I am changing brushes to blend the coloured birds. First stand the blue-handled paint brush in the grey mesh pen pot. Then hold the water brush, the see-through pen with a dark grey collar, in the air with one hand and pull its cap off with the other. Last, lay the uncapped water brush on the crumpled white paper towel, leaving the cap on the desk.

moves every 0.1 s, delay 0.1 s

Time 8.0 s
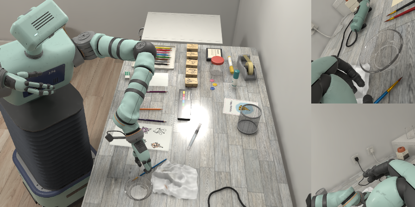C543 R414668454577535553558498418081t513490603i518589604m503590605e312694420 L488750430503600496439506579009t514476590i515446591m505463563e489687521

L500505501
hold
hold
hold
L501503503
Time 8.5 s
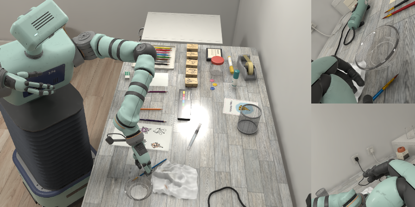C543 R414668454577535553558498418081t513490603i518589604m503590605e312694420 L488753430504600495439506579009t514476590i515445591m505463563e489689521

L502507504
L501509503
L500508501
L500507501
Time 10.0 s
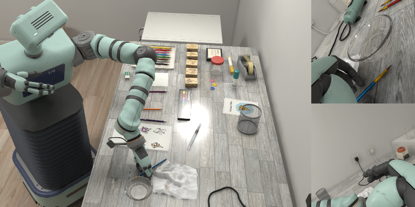C543 R414668454577535553558498418081t513490603i518589604m503590605e312694420 L488758430503600495439506579006t514474590i515447592m505464563e490692520

Li501505501
Lt501499501i501505501
Lt500499500i500505500
Lt500497501i500505500
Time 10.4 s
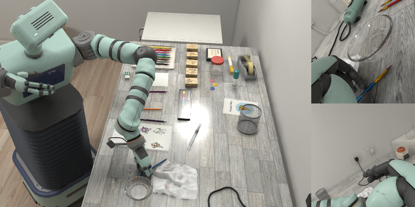C543 R414668453577535553558498418081t513490603i518589604m503590605e312694420 L488758430503600495439506579001t514471590i516453592m505464562e490692520

Lt500496500
Lt500501500i500500501
L500501501t501499499i501502499m500500499
Lt501498498i501503498m500500497
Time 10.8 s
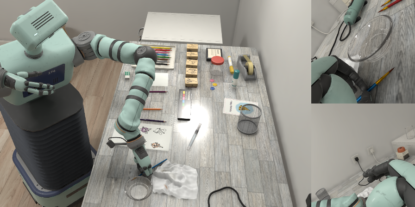C543 R414668454577535553558498418081t513490603i518589604m503590605e312694420 L488758430503600495439506579000t514470590i516456592m505464562e490692520

Lt501497499
Lm500500497
Lm500500497
hold
hold
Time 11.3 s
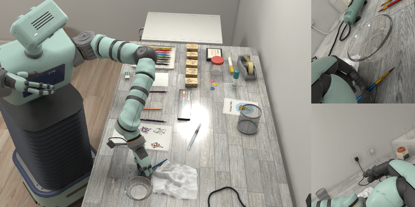C543 R414668454577535553558498418081t513490603i518589604m503590605e312694420 L489759430503600495439506579000t515470590i517457591m505463558e490692520

L500498501m500500498
L500496501
L500492501
L500487502499500500500
L504480505498498500500
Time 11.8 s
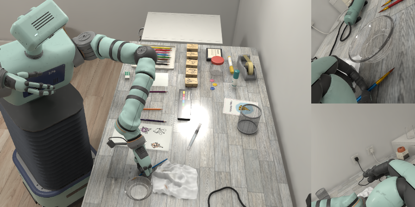C543 R414668453577535553558498418081t513490603i518589604m503590605e312694420 L489757430504600495439506579000t515470590i516456591m505463556e490691521

L510475507496497501500
L519470511494496503500
L527467515492494504500
L532466518490492505500
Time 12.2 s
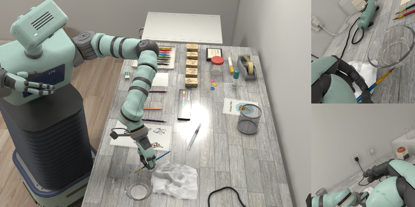C543 R414668453577535553558498418081t513490603i518589604m503590605e312694420 L493747432502599490436509576000t515470590i516456591m505463556e493687527

L535466519489491505500
L537468520488491505500
L537470521488491505500
L537471521488491506500
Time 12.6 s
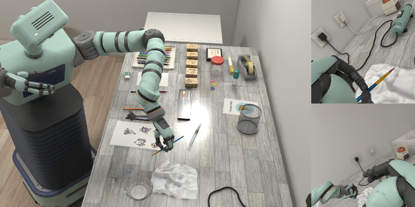C543 R414668454577535553558498418081t513490603i518589604m503590605e312694420 L508733439496596473426515565000t515470590i516456591m505463556e498684541

L538471521487491506500
R499499501 L539473521487490505500
L539475522487490505500
L540475522487490506500
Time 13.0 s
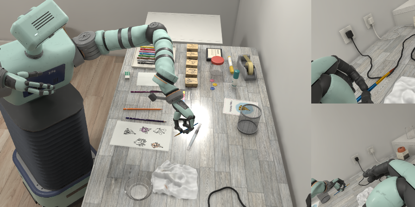C543 R414668454577535553558498418081t513490603i518589604m503590605e312694420 L526721448493589455416519551000t515470590i516456591m505463556e501685554

L540477522487490506500
L539479521486490505500
L539481522486490506500
L540483522487490506500
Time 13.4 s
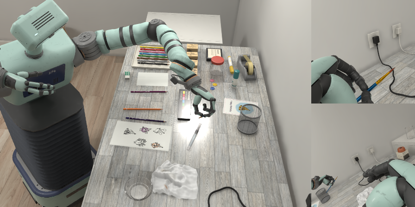C543 R414668454577535553558498418081t513490603i518589604m503590605e312694420 L544711456493577437408519533000t515470590i516456591m505463556e502686563

L540485522487490505500
L540487521486490505500
L539488521486489506500e501504498
L539490521486489506500
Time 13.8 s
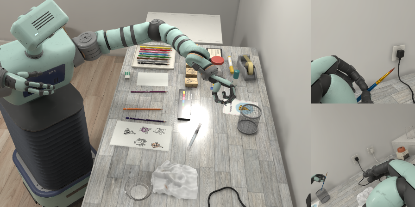C543 R414668454577535553558498418081t513490603i518589604m503590605e312694420 L562704465497562422402515516000t515470590i516456591m505463556e502689567

L539491521486490505500
L539495521487490506500
L539497521487489506500
L536498519488490505500
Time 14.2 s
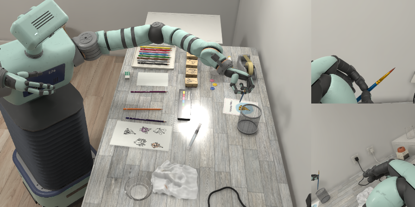C543 R414668454577535553558498418081t513490603i518589604m503590605e312694420 L580700473504545411400506498000t515470590i516456591m505463556e503692565

L531499517489491504500
L522500513492493503500
L513500508495496502500
L505499504497498501500
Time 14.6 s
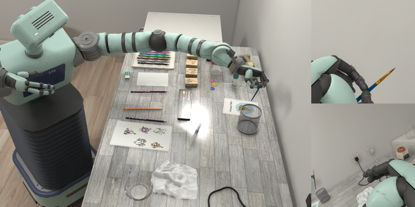C543 R414669454577535553558498418081t513490603i518589604m503590605e312694420 L595700480513531406401498485000t515470590i516456591m505463556e503697558

hold
hold
hold
hold
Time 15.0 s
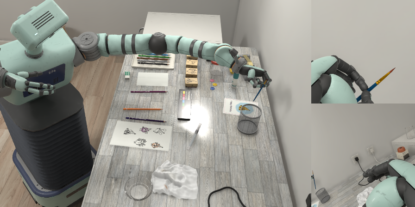C543 R414668454577535553558498418081t513490603i518589604m503590605e312694420 L597701481514529405401496484000t515470590i516456591m505463556e503698555

L497498500
L496497499
L495497500
hold
L497498501
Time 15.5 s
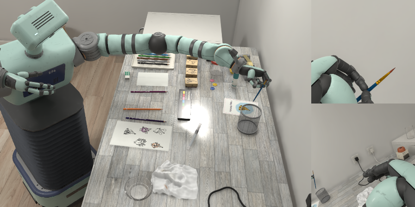C543 R414669454577535553558498418081t513490603i518589604m503590605e312694420 L597700481514529405401496484000t515470590i516456591m505463556e503698556

hold
hold
L497501501
L497505501
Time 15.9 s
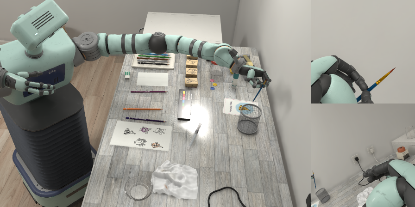C543 R414669454577535553558498418081t513490603i518589604m503590605e312694420 L597700481514529405401496484000t515470590i516456591m505463556e503698556

L497511501501499501500
L497518501501499502500
L497524501
L497528501500500501500
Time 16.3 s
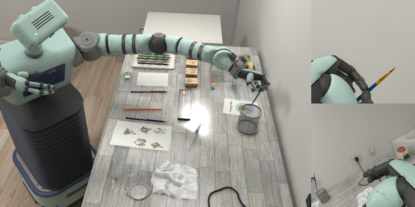C543 R414668454577535553558498418081t513490603i518589604m503590605e312694420 L596706481515530406402495483000t515470590i516456591m505463556e504700557

L497530501
L497530501
L497527501
L497524501
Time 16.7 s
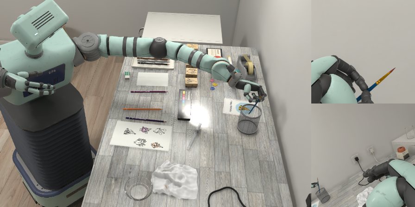C543 R414669454577535553558498418081t513490603i518589604m503590605e312694420 L596720481515530406402494483000t515470590i516456591m505463556e504706558

L497518501
L497513501
L497508500
L497503500
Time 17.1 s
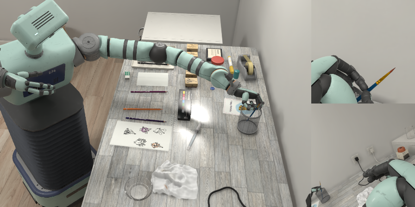C543 R414668454577535553558498418081t513490603i518589604m503590605e312694420 L596729481514530406402494483000t515470590i516456591m505463556e504712558

L497500501
hold
hold
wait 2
Lt500498500
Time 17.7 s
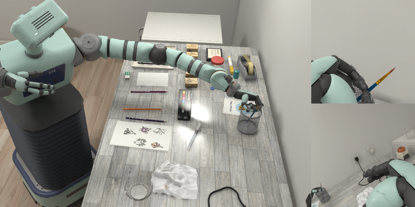C543 R414668454577535553558498418081t513490603i518589604m503590605e312694420 L596731481515530406402494483000t515470590i516456591m505463556e504713557

Lt500499500i500501500
Lt500501500i500499500
Lt500502500i500498500
Lt500503500i500497500
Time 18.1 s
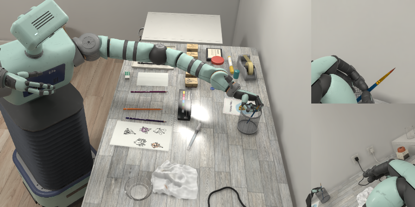C543 R414668454577535553558498418081t513490603i518589604m503590605e312694420 L596731481515530406402494483000t515470590i516456592m505463556e504713557

Lt500507500i499491500m500500503
Lt499511500i498487500m500500504
Lt499508500m500500505
Lt500503500m500500504
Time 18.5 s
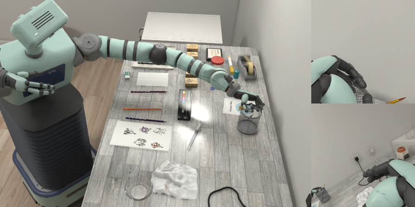C543 R414668454577535553558498418081t513490603i518589604m503590605e312694420 L596731481515530406402494483008t514477590i516448592m505464558e504713557

Lm500500502
L497497501m500500502
L497494504
L496490507
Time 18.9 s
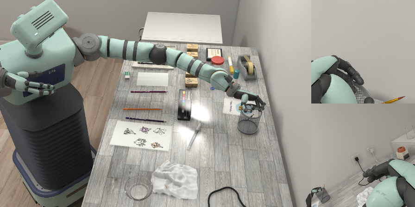C543 R414668454577535553558498418081t513490603i518589604m503590605e312694420 L596731481515530406402494483014t514480590i514442592m505464562e504713557

L493485510502501500500
L489480510504502499500
L484478507507503499500
L479480503511505498500
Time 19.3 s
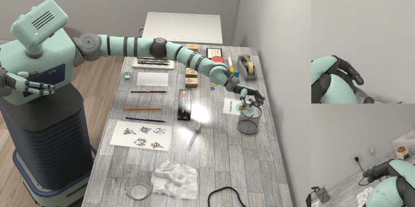C543 R414668454577535553558498418081t513490603i518589604m503590605e312694420 L595726485514533407401495484014t514480590i514442592m505464563e504707564

L475483498514507498500
L473486495516508497500
L472489494517508497500
L472492493517508497500
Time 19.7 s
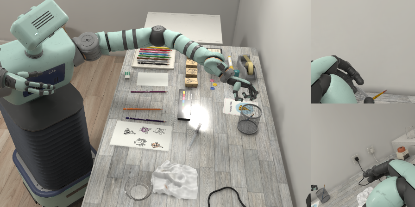C543 R414668454577535553558498418081t513490603i518589604m503590605e312694420 L585720484507551414400501493014t514480590i514442592m505464563e503697571

L472494493517508497500
L473497493517508497500
L473501492517508498500
L473503492517508498500e499490493
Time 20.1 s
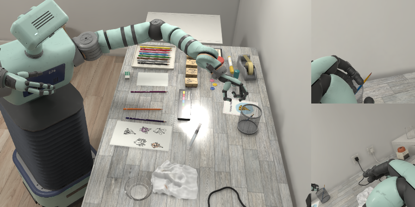C543 R414668454577535553558498418081t513490603i518589604m503590605e312694420 L572719482501573432400507507014t514480590i514442592m505464563e502690572

L472506492517508497500
L472508492517508497500
L473513492517508498500
L473514492516508498500
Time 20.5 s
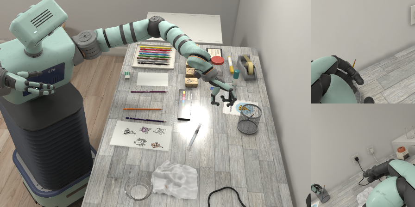C543 R414668454577535553558498418081t513490603i518589604m503590605e311694420 L561722479498587450402508519014t514480590i514442592m505464563e501687571

L473517493516507497500
L473520492517507497500
L473523492517508497500
L473526492516508498500
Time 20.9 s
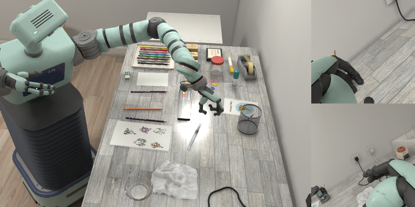C543 R414669454577535553558498418081t513490603i518589604m503590605e311694420 L550731477498596473405506531014t514480590i514442592m505464563e502686566

L476529493515507498500
L480529495512506498500
L486527497508504499500
L492523499505502499500
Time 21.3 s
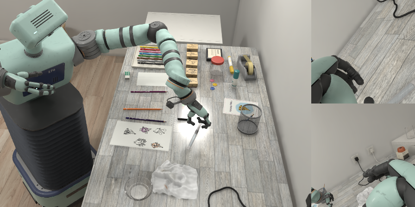C543 R414669454577535553558498418081t513490603i518589604m503590605e311694420 L540744474500600495409502542014t514480590i514442592m505464563e502687559

L496516500
L498509500
hold
hold
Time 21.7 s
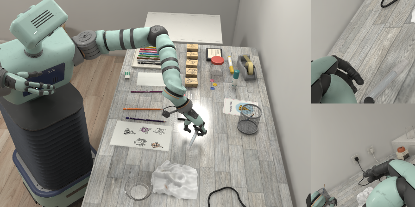C543 R414668454577535553558498418081t513490603i518589604m503590605e311694420 L538753474501600500410501544014t514480590i514442592m505464563e502690556

hold
hold
hold
L501498501
L502498501
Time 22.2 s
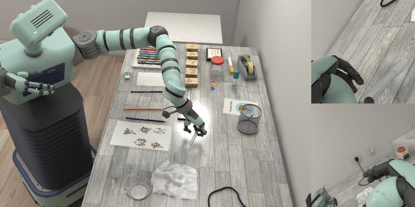C543 R414669454577535553558498418081t513490603i518589604m503590605e311694420 L538753474501600500410501544014t514480590i514442592m505464563e502690556

hold
hold
hold
L499503500e500500494
L500507499
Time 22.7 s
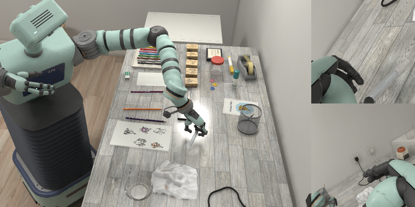C543 R414669454577535553558498418081t513490603i518589604m503590605e311694420 L539753474501600500410501544014t514480590i514442592m505464563e502690556

L500509499
L500507500
L499506502
L499504501
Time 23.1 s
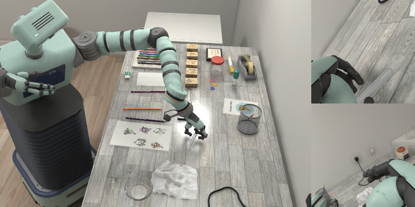C543 R414668454577535553558498418081t513490603i518589604m503590605e312694420 L539757473501600500410501544014t514480590i514442592m505464563e502691555

L499503501
L499502501
hold
hold
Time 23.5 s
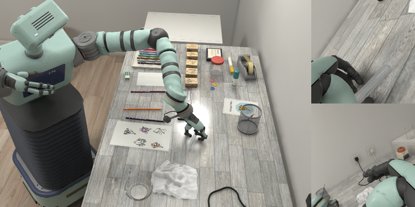C543 R414668454577535553558498418081t513490603i518589604m503590605e312694420 L539758473501600500410501544014t514479590i515442591m505464563e503692555

Lt500495501i500504501
hold
Lt500496500i500504500
Lt500498500i500505500
L499500500
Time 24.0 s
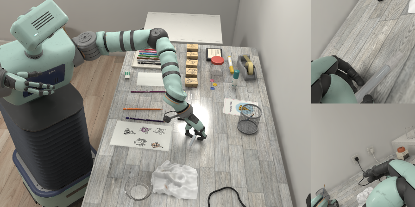C543 R414668454577535553558498418081t513490603i518589604m503590605e312694420 L539758473501600499410501544008t514475591i515445591m505464563e503692555

Lt500498500i500504501
Li500504501
Lt500498500i500504500
Lt500501500i500501500
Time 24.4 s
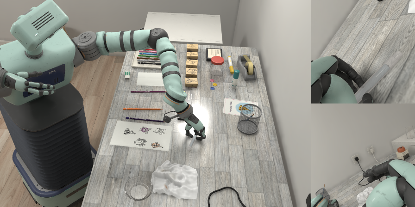C543 R414669454577535553558498418081t513490603i518589604m503590605e312694420 L539758473501600500410501544004t514474590i515450591m505464563e502692554

L499500501t500499499i500502499m500500499
Lt501496498i501504498m500500497
Lt501495498i501504498
Lt501494498i501505498m500500497
